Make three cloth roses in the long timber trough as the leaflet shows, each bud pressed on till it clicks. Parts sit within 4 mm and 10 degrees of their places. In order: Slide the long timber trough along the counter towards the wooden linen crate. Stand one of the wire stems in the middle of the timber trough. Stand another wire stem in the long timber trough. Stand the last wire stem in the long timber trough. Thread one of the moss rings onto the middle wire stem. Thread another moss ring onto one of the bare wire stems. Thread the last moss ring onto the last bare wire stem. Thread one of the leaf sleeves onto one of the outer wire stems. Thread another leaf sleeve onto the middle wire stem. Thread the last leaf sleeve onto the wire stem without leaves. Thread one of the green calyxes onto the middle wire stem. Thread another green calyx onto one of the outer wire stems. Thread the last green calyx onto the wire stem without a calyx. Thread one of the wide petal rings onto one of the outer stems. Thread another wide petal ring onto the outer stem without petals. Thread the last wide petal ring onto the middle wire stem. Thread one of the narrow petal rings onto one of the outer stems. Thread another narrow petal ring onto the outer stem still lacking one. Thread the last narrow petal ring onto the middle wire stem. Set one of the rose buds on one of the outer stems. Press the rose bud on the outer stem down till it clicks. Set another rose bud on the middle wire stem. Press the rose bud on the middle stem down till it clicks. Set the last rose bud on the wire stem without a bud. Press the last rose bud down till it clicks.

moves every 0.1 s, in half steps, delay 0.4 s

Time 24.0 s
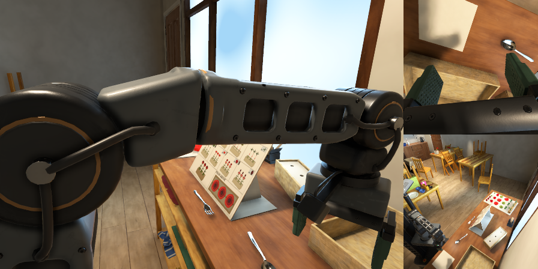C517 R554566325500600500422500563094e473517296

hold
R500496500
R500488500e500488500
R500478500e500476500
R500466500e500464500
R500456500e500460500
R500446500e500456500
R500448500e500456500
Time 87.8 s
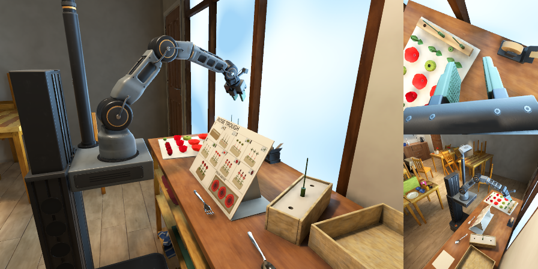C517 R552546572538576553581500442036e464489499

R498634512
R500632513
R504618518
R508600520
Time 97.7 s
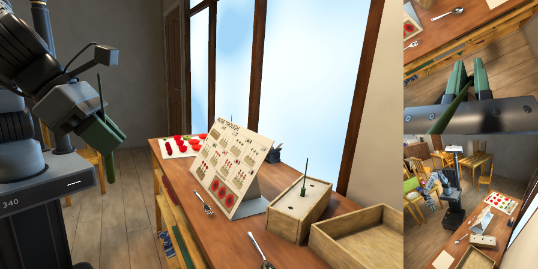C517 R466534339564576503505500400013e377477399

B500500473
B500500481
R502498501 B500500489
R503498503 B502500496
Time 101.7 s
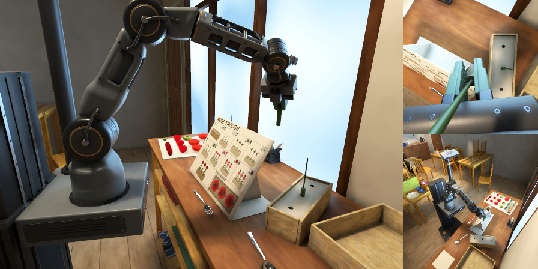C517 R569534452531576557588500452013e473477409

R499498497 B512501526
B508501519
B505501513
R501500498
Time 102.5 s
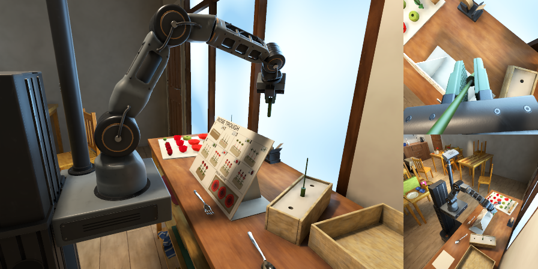C517 R569533480521576561595500468013e481477420

hold
hold
R521506487500498500500 B500500500
R545514472500496500500
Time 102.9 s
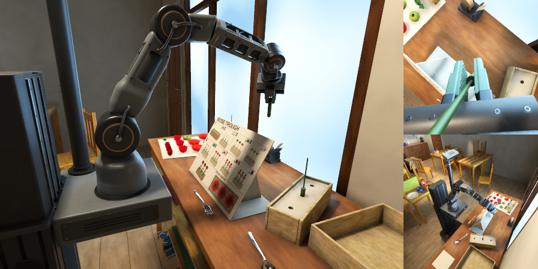C517 R569533480521576561595500468013e481477420

R569526454500492500500
R581534442500492500500
R580544435500492500500
R575552432500490500500
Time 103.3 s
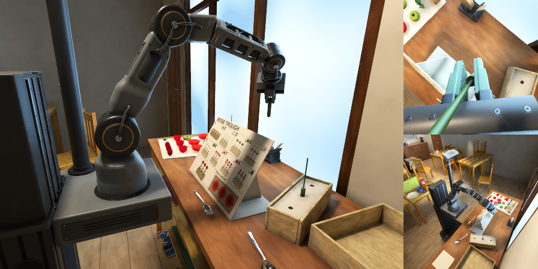C517 R572534478520576561595500469013e484480420

R564562430500490500500
R556570428501490498500
R543578428501490498500
R532584431500492500500
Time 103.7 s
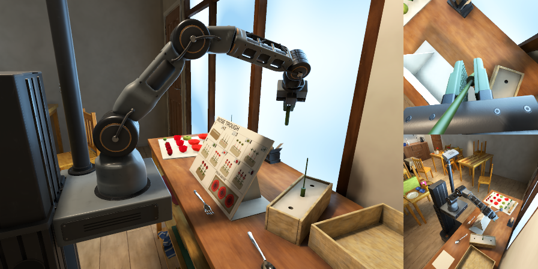C517 R588542466516577562597500475013e499491417

R522588432500492500500
R516592434500492500500
R514590437500492500500
R513586448500492500500
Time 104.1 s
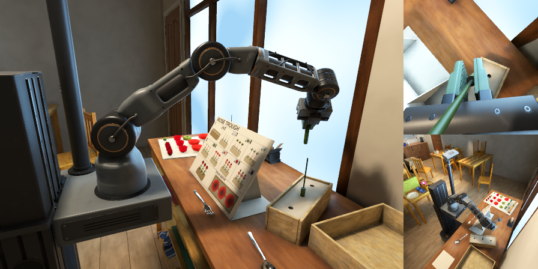C517 R598557451511576564598500483013e510504411

R510572469498494499500
R509552489498496499500
R504526500
hold
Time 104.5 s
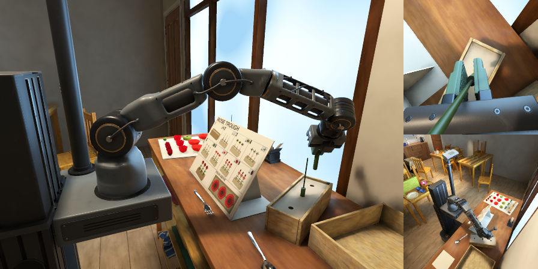C517 R602576438507576564599500489013e517516405

R500500500
hold
R500500504
R502500522
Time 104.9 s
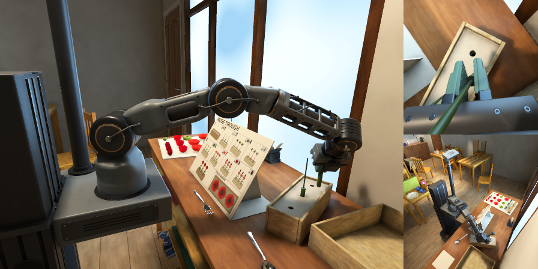C517 R603585435506577564600500491013e519522404

R503500540
R503504552
R503510552
R503518536
R502524522
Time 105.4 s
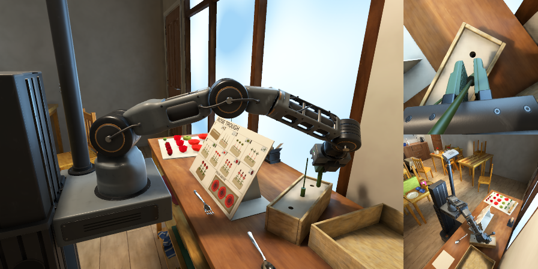C517 R603585438506577564600500491013e519522406

R501518507
hold
hold
hold
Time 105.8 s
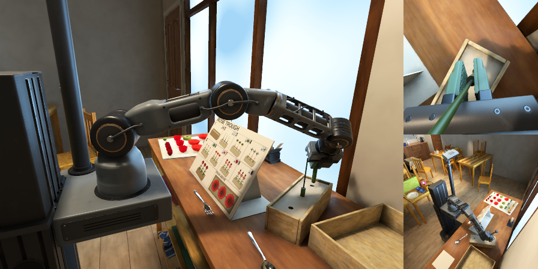C517 R604588447506577564600500491013e520525410

hold
R500502500
R498506499500498500500
R498508499
R500508500
R500510500
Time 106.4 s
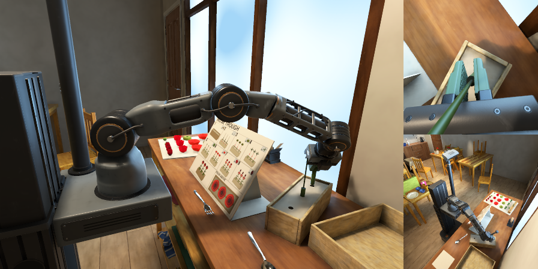C517 R604590448506577564600500491013e520526410

R500510500
R500510500
R500508500
R500506500
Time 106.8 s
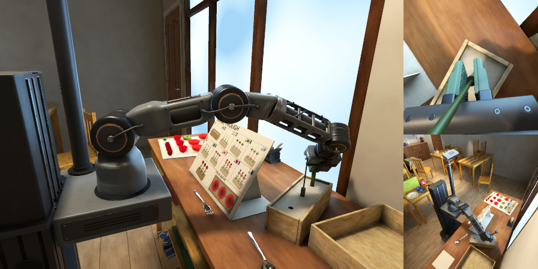C517 R604591448505577564600500492013e520527410

hold
hold
R500500500
hold
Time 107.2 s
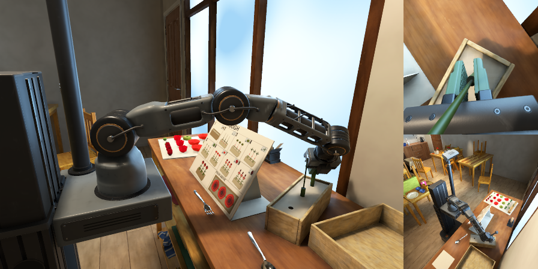C517 R604594448505577564600500492013e521528410

R500508500
R500522500
R500530500
R500532500
R500526500
R501522498
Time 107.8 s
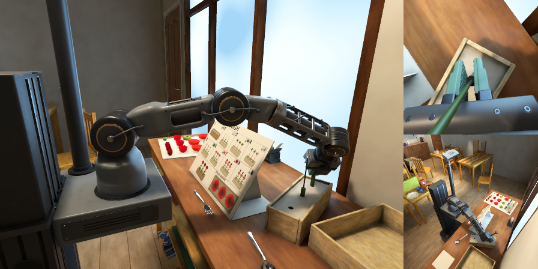C517 R604595448505577564600500492013e521528410

R500514500500500500523
R500506500
hold
hold
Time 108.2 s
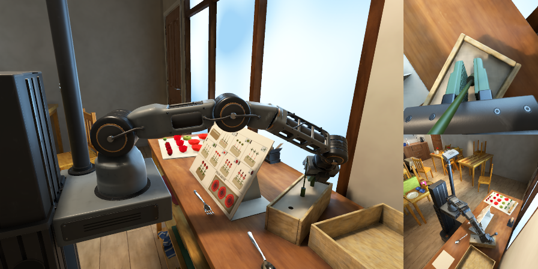C517 R604601448505577564600500492013e522533410

hold
hold
hold
hold
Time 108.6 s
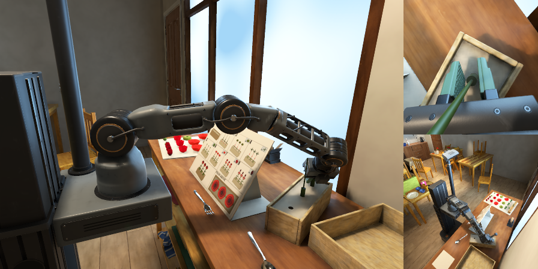C517 R604602448505577564600500492031e522534410

hold
hold
R498490478
R496478459
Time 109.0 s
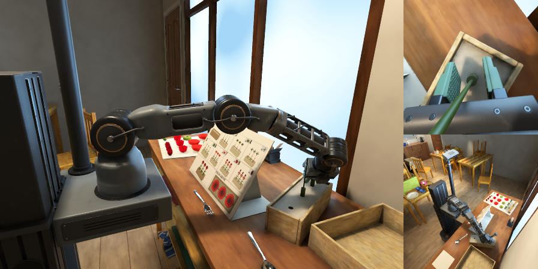C517 R604602448505577564600500492036e522534410

R496460450502502501500
R498446458
R502422476500504500500
R505402496500504500500
R507390513502506501500
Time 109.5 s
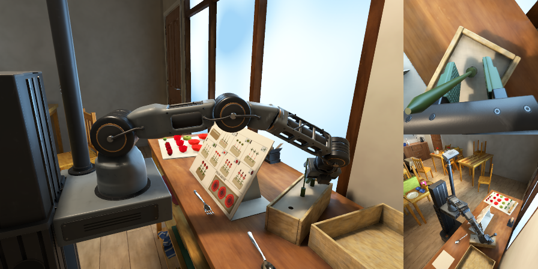C517 R603599442505577564600500492036e521529407

R509390521502506501500
R511390525503506499500
R510388526503506499500
R507390529503508499500
